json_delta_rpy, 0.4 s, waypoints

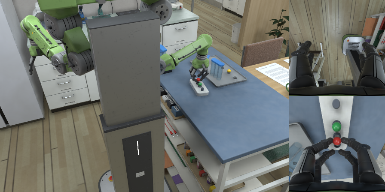R 155 -489 59, 17 -3 -99, 16 99 0, 18, tips 18 -16 146, 18 18 146, -18 11 146, -18 -13 146. L 390 358 187, 0 0 -100, 0 -100 0, 126, tips 18 74 147, 18 -74 147, -18 -74 147, -18 74 147. Base. Camera -940 191 841, 77 -24 -59, -32 -95 -4

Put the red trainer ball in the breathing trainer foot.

{"right": {"position": {"x": 0.1, "y": -0.2, "z": -12.7}, "rotation": {"roll": -0.1, "pitch": 0.0, "yaw": -0.1}, "grip": 0.16, "thumb": {"thumb_x": 0.0, "thumb_y": -1.2, "thumb_z": 0.2}, "index": {"index_x": 0.0, "index_y": 1.0, "index_z": 0.0}, "middle": {"middle_x": 0.0, "middle_y": 2.0, "middle_z": 0.0}, "ring": {"ring_x": 0.0, "ring_y": -2.0, "ring_z": 0.0}}, "left": {"position": {"x": 0.0, "y": -0.1, "z": 0.0}}, "base": {"forward": 0.1, "left": 0.0, "turn_left": 0.0}}
